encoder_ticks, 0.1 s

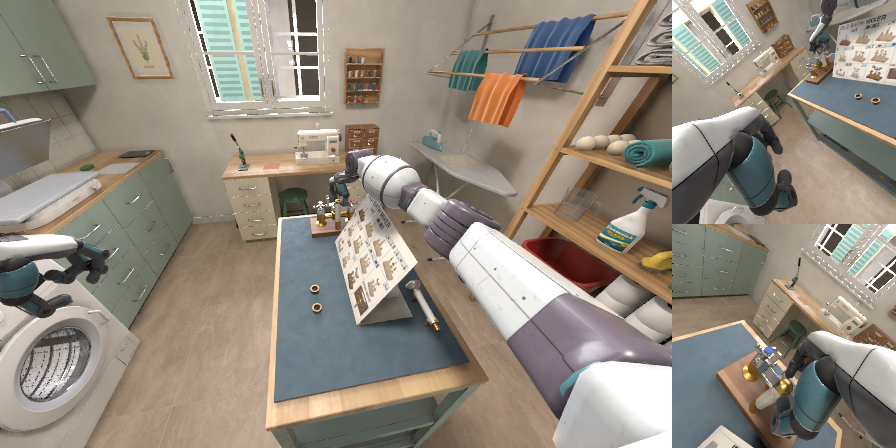R joints 81 21 -62 44 63 -57 -2, 983 -190 188, -1 -2 -100, 94 34 -1, 20, tips 24 29 134, 25 85 135, 9 55 86. L joints 100 96 -85 130 83 -60 19, 483 421 343, -1 0 -100, -95 30 1, 17, tips 24 -32 133, 25 -85 135, 8 -54 93. Torso joints 561. Base. Camera 123 -17 707, 79 -15 -59, -18 -98 0
2974,2286,1347,2546,2770,1404,2025,20,24,29,134,25,85,135,9,55,86,3185,3141,1078,3523,2992,1369,2259,17,24,-32,133,25,-85,135,8,-54,93,561,0,0,2048

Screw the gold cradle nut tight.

2990,2241,1402,2418,2898,1376,1717,7,24,40,133,26,76,135,9,55,93,3185,3141,1078,3523,2992,1369,2259,17,24,-33,133,25,-85,135,9,-54,92,561,0,0,2048
